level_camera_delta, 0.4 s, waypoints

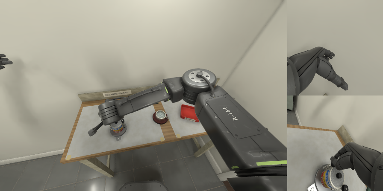R -180 435 253, 0 100 -1, -67 0 74, 0, tips 22 45 98, 14 46 105, 6 38 53, -8 36 48, -18 35 43. L -512 151 347, 55 22 81, 83 -3 -56, 81, tips 13 10 103, 18 -89 104, 3 -90 105, -11 -90 102, -24 -88 86. Base. Camera 517, 0 69 72, 100 0 0

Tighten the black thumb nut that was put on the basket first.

R503500499500500500516t490473506i497513501m500499509r500498507l501498507 L501500500500500500500 B500500500
